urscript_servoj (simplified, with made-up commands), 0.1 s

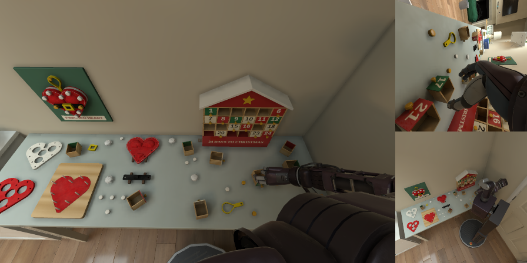R joints -51 70 -3 90 -9 26 2, 268 -407 857, 55 -16 -82, 28 96 0, 61, tips 12 3 104, 20 76 106, 5 76 106, -9 34 55, -18 33 49. Torso joints 807. Base. Head -26 52. Camera 117 -37 1521, 56 -27 -78, -44 -90 0
servoj([-0.8815, 1.2160, -0.0437, 1.5768, -0.1651, 0.4524, 0.0389])
rq_move(63)
set_thumb([0.012, 0.003, 0.104])
set_index([0.020, 0.076, 0.106])
set_middle([0.005, 0.076, 0.106])
set_ring([-0.009, 0.034, 0.055])
set_little([-0.018, 0.033, 0.049])
set_torso([0.807])
set_base([0.000, 0.000, 0.0000])
set_head([-0.4514, 0.9016])

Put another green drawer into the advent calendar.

servoj([-0.8142, 1.1973, -0.1041, 1.5403, -0.1837, 0.4635, 0.0407])
set_middle([0.005, 0.076, 0.105])
set_ring([-0.009, 0.035, 0.054])
set_little([-0.018, 0.034, 0.049])
set_base([0.000, 0.000, 0.0001])
set_head([-0.4488, 0.9007])
